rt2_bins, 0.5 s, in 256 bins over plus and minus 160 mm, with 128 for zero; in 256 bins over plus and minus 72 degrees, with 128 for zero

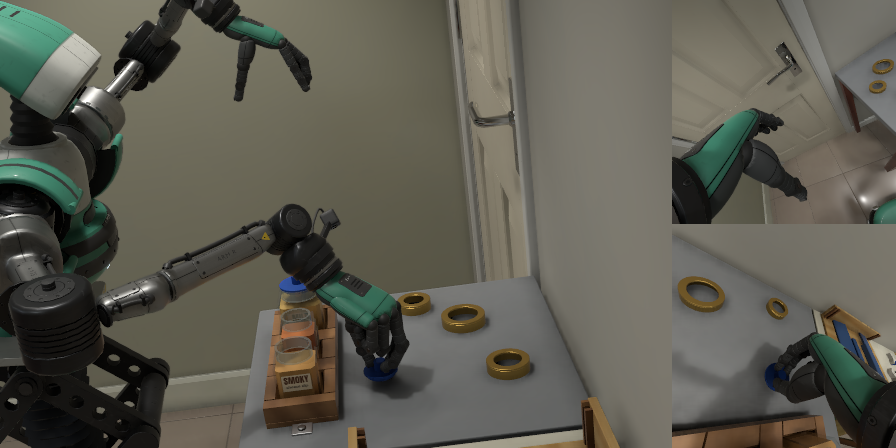R 516 -346 945, -1 0 -100, 88 -47 -1, 9, tips 15 34 124, 24 58 125, 6 59 125, -10 40 62, -21 40 56. L 424 169 1220, 0 0 -100, -100 0 0, 96, tips 15 12 123, 21 -106 124, 4 -106 125, -13 -107 122, -28 -104 102. Base. Camera 451 -1587 1623, 3 93 -36, 99 -8 -14

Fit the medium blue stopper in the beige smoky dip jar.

0 84 119 194 128 128 128 255 128 129 128 128 127 128 128 127 128 128 129 126 128 129 126 128 128 128 128 128 128 0 128 128 128 128 128 128 128 128 128 128 128 128 128 128 128 128 128 128
